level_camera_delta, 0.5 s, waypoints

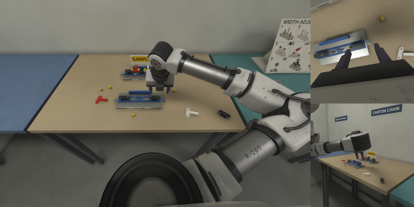R 20 420 414, 1 96 28, 100 0 -3, 68. Camera 509, 0 78 62, 100 0 0

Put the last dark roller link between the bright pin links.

R679493448503541499500
